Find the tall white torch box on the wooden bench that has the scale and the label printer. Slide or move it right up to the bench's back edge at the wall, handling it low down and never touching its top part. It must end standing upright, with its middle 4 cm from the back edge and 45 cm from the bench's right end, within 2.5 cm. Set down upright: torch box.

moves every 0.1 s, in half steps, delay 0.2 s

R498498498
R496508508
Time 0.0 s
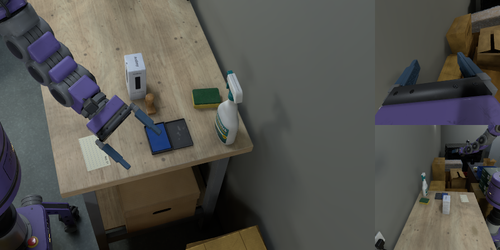C557 R488732378577528443436525427094e406671438

R498526526498500502500
R495544546494500504500
R492556561492500506500
R486564569494498506500
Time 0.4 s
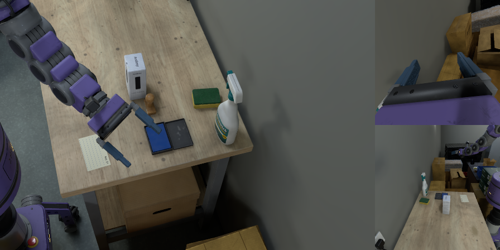C557 R488738383576529442436523427094e408675444

R482572573494496508500
R478572575494494508500
R474570576492494506500
R470568574492492506500
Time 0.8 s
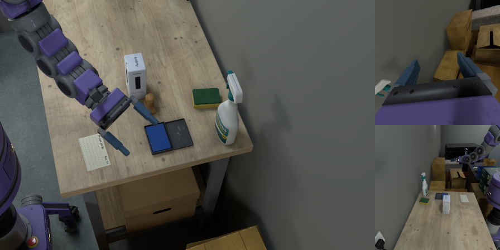C557 R485753400576530443437515424094e408687458

R468572574492490506500e495554556
R466570574492488504500
R464568574492486504500
R464566572494484502500
